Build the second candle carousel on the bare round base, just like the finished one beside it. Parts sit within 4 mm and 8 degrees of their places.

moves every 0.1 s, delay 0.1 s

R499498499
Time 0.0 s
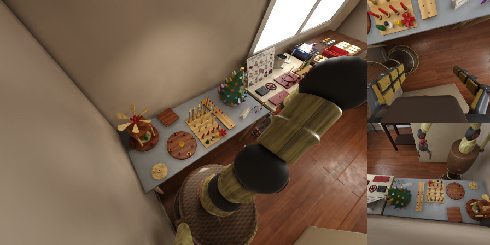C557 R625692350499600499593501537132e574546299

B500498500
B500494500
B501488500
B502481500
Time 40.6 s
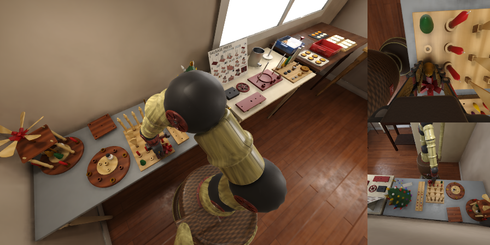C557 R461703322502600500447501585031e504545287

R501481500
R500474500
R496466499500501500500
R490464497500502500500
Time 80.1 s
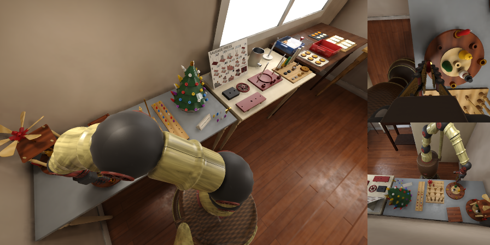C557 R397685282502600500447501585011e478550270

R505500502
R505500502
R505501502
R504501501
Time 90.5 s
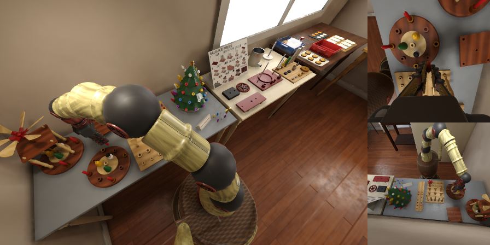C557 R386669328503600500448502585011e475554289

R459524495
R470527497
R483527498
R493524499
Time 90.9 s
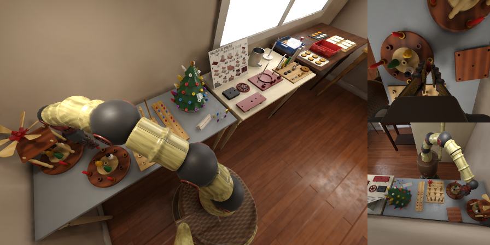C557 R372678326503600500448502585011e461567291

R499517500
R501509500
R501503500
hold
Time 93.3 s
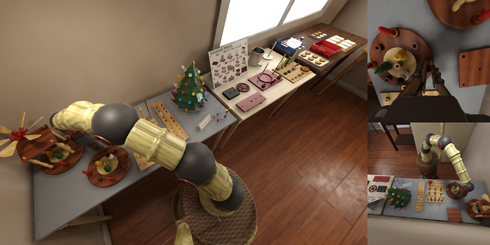C557 R372689328502600500448501585011e459571293

R501503499
R501502499
R501502499
R502502499
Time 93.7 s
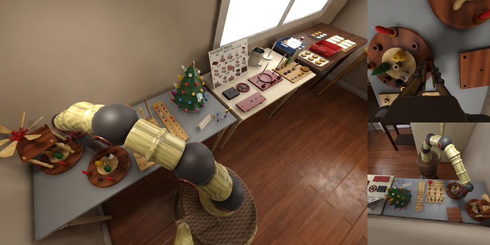C557 R372691328502600500448501585011e458572293

hold
hold
R502500500500500500516
hold
hold
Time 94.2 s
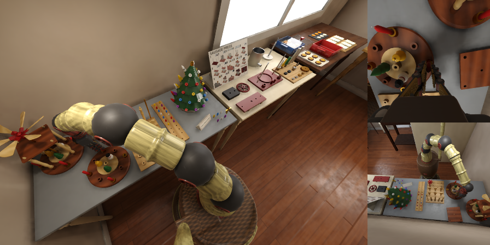C557 R372692328501600500448501585011e458572293

hold
hold
R501497499
hold
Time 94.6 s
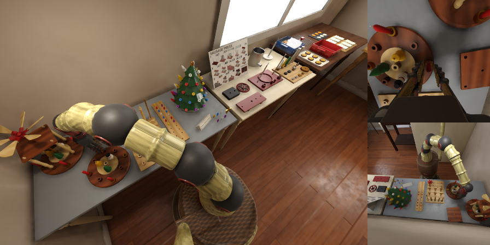C557 R372692328502600500448501585028e458572293

hold
hold
hold
hold
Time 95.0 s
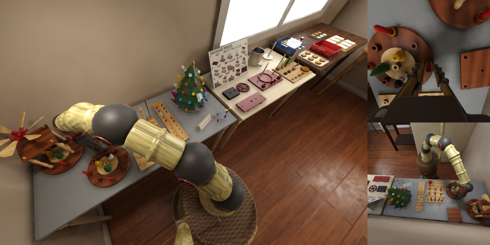C557 R372692328502600500448501585028e458572293

R501494499
R501489499
R501479500
R503472500
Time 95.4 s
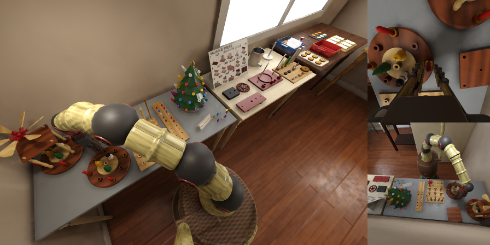C557 R372690328502600500448501585028e458572293

R509466501
R516466501
R528470504
R539477506
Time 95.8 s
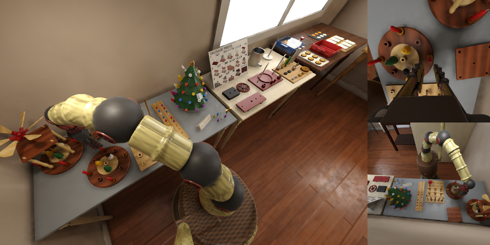C557 R376677328501600500448500585028e464565292

R551486508
R558492508
R563496509
R563497509
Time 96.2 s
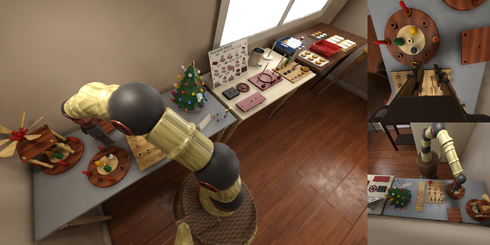C557 R393673331501600500448500585028e477553291

R563498509
R562498509
R562498509
R563498509
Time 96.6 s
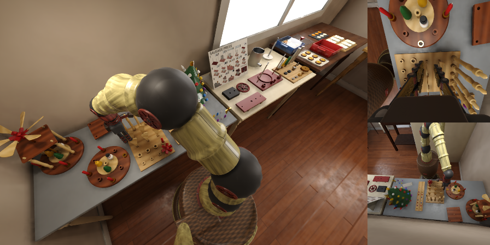C557 R421673335500600500448500585028e493545289

R564497509
R564498509
R561500509
R556504509
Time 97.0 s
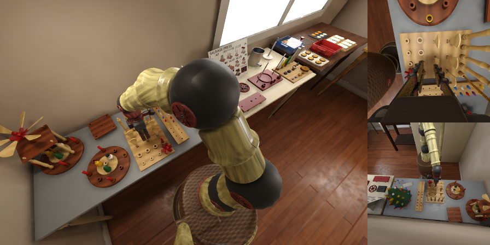C557 R446672339500600500448500585028e508539286

R546509508
R535515506501499499500
R522518504
R513518501
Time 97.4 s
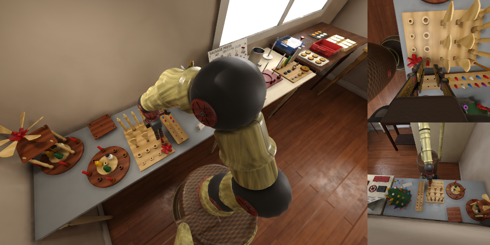C557 R463677341500600500447500585028e515537284

R506513500500500499500
R503508500
R502503500
hold
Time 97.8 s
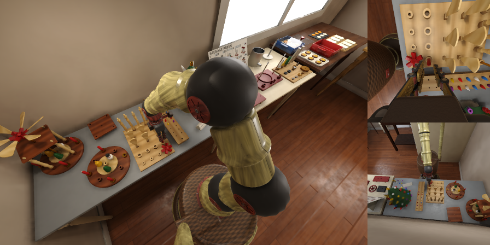C557 R465682341501600500447501585028e514539287

hold
hold
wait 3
R500501499
R500504499
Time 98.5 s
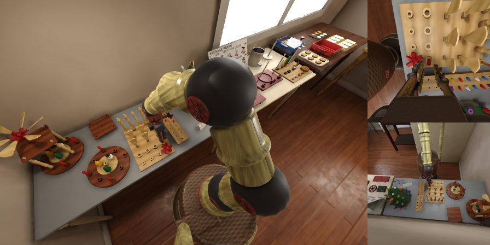C557 R465683342501600500447501585028e514539287

R500510499
R500514500
R500518500
R500517500
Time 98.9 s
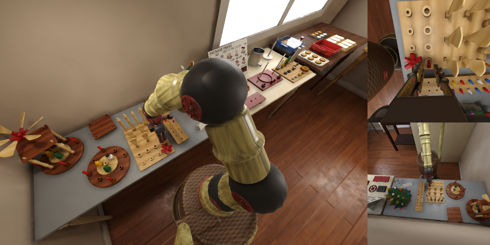C557 R465688341502600500447501585028e512541289

R501513500
R502508500
hold
R501500499
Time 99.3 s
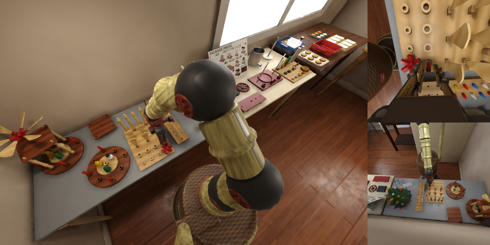C557 R465694342502600500447501585028e509543292

hold
R501498499500500500472
R501498500
hold
hold
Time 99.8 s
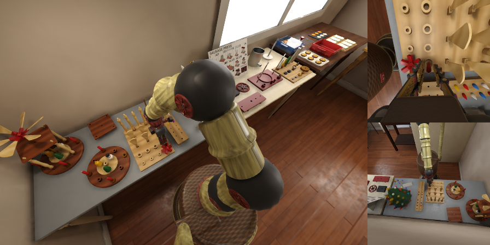C557 R465694341502600500447501585028e509543292

hold
hold
hold
hold
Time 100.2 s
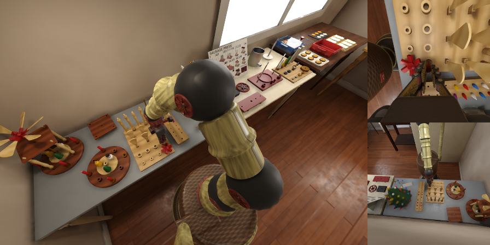C557 R465694342502600500447501585012e509543292

hold
hold
R501495499
R501490499
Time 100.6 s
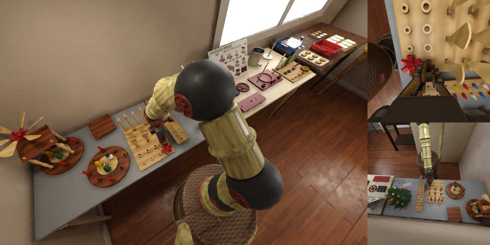C557 R465694342502600500447501585011e509543292

R501480499
R500472499
R496465498
R490464495
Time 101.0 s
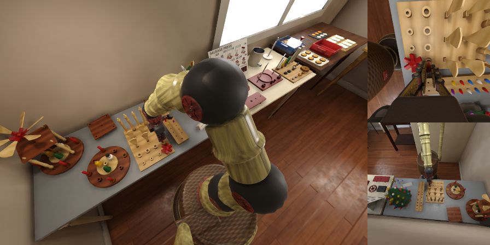C557 R465687341501600500447500585011e512540289

R479468491
R469475486
R459486483
R452494480
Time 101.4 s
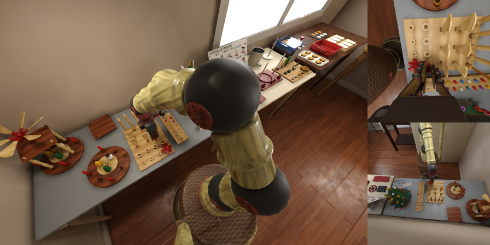C557 R454674338502600501447501585011e513537283

R447498478
R445499476
R445500476
R445501476
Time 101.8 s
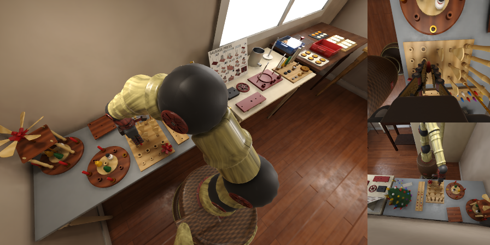C557 R433673329503600501447501585011e503540284

R448503478
R453506480
R461512483
R470517487
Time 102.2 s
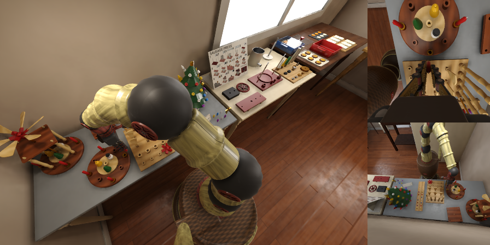C557 R412676321503600501447501585011e490545284

R482520492
R491518496
R498513498
R501507499
